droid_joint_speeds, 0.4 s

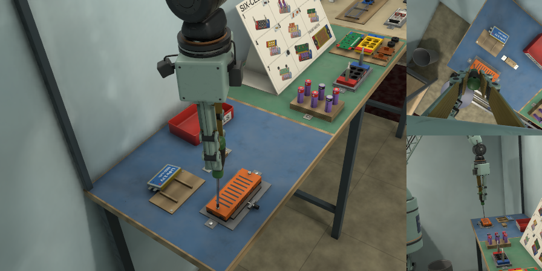R joints -10 32 128 1 21 -18, 604 107 194, -1 1 -100, 46 -89 -1, 30. Torso joints 220. Base. Camera 186 601 771, 52 -58 -63, -78 -61 -8

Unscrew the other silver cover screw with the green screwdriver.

[0.00, 0.01, -0.02, -0.04, 0.03, -1.48, 1.00, 0.000, 0.000, 0.000, 0.000]
